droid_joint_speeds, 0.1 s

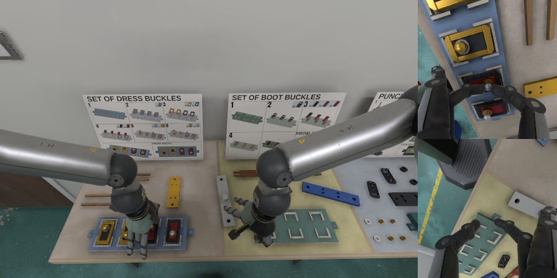R joints 89 34 -118 135 -69 -20 155, 314 -145 81, 0 1 -100, 84 54 1, 25, tips 0 -22 145, 23 97 134, 0 21 147, -23 100 131. L joints 88 37 -123 125 -61 -21 -29, 356 177 36, 1 0 -100, 93 -36 1, 8, tips 0 15 129, 23 -84 143, 0 -11 131, -23 -79 145. Torso joints 794. Base. Head -3 49. Camera 133 -3 718, 66 -3 -75, -5 -100 0

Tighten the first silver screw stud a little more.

[0.00, 0.00, 0.00, 0.00, 0.00, 0.00, 0.01, 0.80, 0.000, 0.000, 0.000, 0.000, 0.000, 0.000, 0.000, 0.000, 0.000, 0.000, 0.000, 0.000, 0.09, -0.02, -0.12, 0.02, 0.10, 0.03, -0.77, 1.00, 0.000, 0.000, 0.000, 0.000, 0.000, 0.000, 0.000, 0.000, 0.000, 0.000, 0.000, 0.000, -0.001, 0.000, 0.000, 0.00, 0.00, 0.00]
